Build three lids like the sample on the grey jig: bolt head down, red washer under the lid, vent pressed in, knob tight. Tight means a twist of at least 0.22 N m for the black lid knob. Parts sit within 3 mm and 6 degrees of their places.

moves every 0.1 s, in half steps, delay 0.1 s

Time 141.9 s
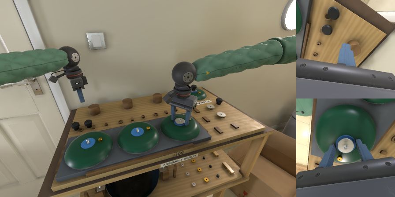C528 R531597374500600500422500563055e657524378 L413584402500600500448500586000e376524280

R542462517e529492486
R567470526500502500503e555506480
R590484535500504500500e571520474
R599494539500504500500e577524468
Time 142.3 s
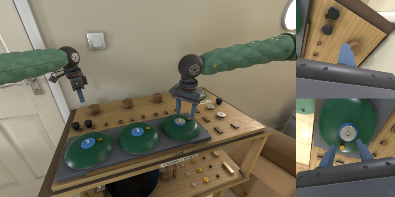C528 R540592378500600500423500564058e669523372 L413584402500600500448500586000e376524280

R604502542500504500500e578526464
R601506540500504500500
R604510542
R600512542501504498500
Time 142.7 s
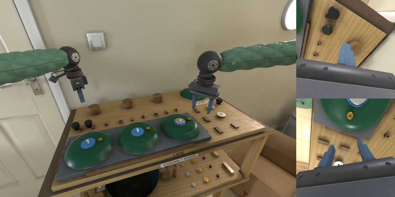C528 R561592387499600500425499566058e689530362 L413584402500600500448500586000e376524279

R600518542e559532463
R597526539500504500500e555530462
R588536534500504500500
R570544526500504500500
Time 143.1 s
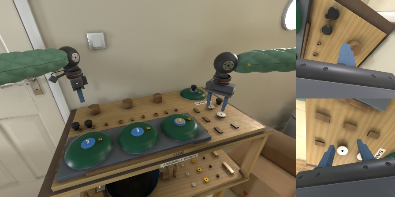C528 R581597395499600500427499568058e703537351 L413584402500600500448500586000e376524279

R545546519
R523538509501502498500
R509524501
hold
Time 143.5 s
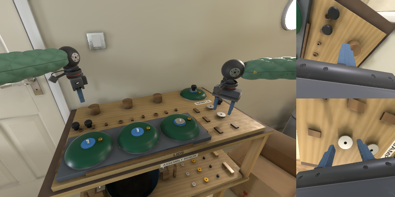C528 R589606398500600500428500569058e707541349 L413584402500600500448500586000e376524279

hold
R503498499
R503500499
R501508498
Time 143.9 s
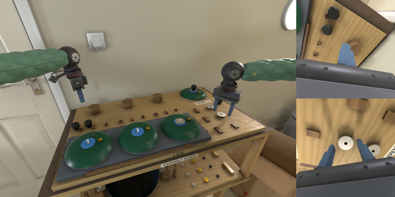C528 R589607398500600500428500569058e707541349 L413584402500600500448500586000e376524280

R501514498
R501514498
R501508498
R501504498
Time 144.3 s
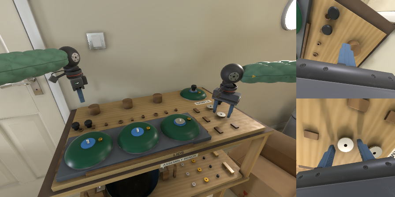C528 R589609398500600500428500569058e707542349 L413584402500600500448500586000e376524279

R503500499
R503498499499500502479
hold
R502498497500500500500
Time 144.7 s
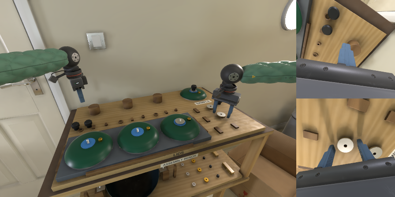C528 R589609398500600500428500569048e707542349 L413584402500600500448500586000e376524279

hold
hold
R503500499
R501488498500500500494e483490515
R497470498e483482515
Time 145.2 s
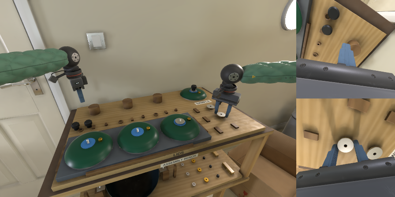C528 R589609398500600500428500569041e706542349 L413584402500600500448500586000e376524279

R483452493e473478522
R462444484e461470532
R438446474
R419454469
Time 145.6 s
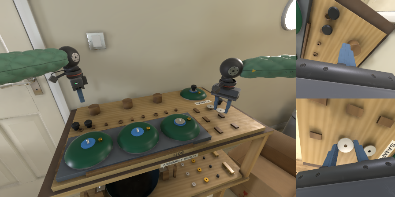C528 R582598396500600500428500569041e702536353 L413584402500600500448500586000e376524279

R406464465
R401472461e408464563
R402480459e402468562
R402482459e402472559
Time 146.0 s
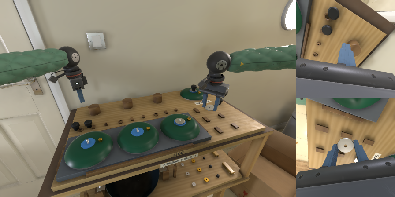C528 R561592388501600500428500569041e686528364 L413584402500600500448500586000e376524280

R399488460e393474558
R398490462e390478555
R399492460e386478550
R401492461e386482546
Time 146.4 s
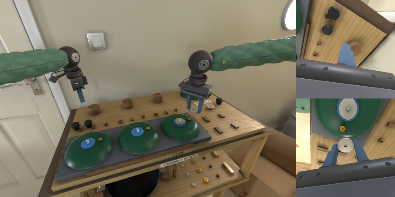C528 R539591380501600500428501569041e665522373 L413584402500600500448500586000e376524280

R401492461e384486542
R399492460e379490539
R399494460e378492533
R399494460e377494527
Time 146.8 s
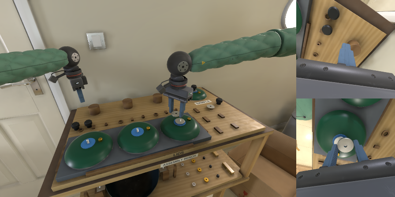C528 R520589374501600500428500569041e643517380 L413584402500600500448500586000e376524280

R399496460e378496523
R399498460e380500520
R403500461e381504515
R414504466e391508510
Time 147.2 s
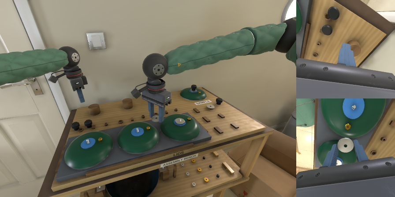C528 R499589366501600500428500569041e620514383 L413584402500600500448500586000e376524280

R432510473e409514508
R449514479e429518507
R472514488e452520506
R490506493
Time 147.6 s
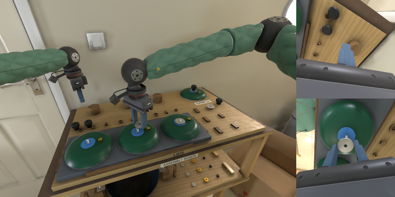C528 R484592361500600500428500569041e608515384 L413584402500600500448500586000e377524280

hold
hold
hold
R503504499
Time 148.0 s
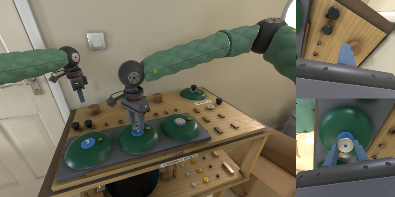C528 R484592361500600500428500569041e607515384 L413584402500600500448500586000e376524280

R503508499
R504510498
R504510498
R501510498
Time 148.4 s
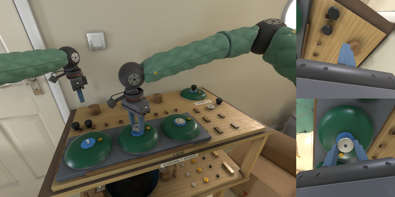C528 R484595361500600500428500569041e607516384 L413584402500600500448500586000e376524280

R501508498
hold
hold
hold
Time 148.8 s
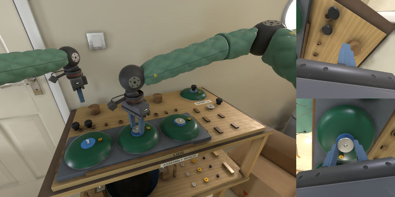C528 R484596361500600500428500569041e607517384 L413584402500600500448500586000e376524280

R503504499
R503512499
R501512498
R502508497500500500514
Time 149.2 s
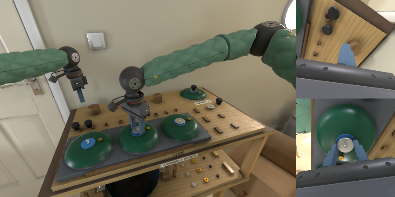C528 R484598361500600500428500569041e607518385 L413584402500600500448500586000e376524280

hold
hold
hold
R503496499
R509482504
